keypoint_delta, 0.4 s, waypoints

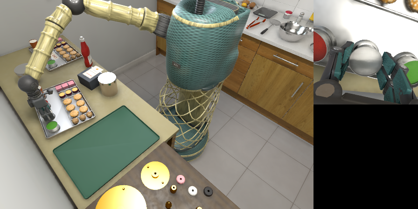R -621 892 716, 0 100 0, 57 0 -82, 58. Base. Camera 938, 2 74 67, 100 -2 0

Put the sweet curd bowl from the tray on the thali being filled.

R500506500493500509505501492 B500500500
